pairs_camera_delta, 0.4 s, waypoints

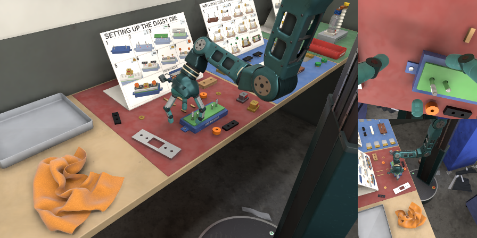R 20 -13 1029, -1 80 60, 87 -28 40, 88, tips 0 -53 152, 45 26 152, -45 26 152. Base. Camera 656, 3 -80 -59

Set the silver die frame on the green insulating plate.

position x=-88 y=+59 z=-66 rotation rx=+0.4 ry=-20.4 rz=-14.2 grip=+1 thumb thumb_x=+0 thumb_y=-1 thumb_z=+0 index index_x=+0 index_y=+1 index_z=+0 middle middle_x=-1 middle_y=+1 middle_z=+0 | base forward=+0 left=+0 turn_left=+0.0
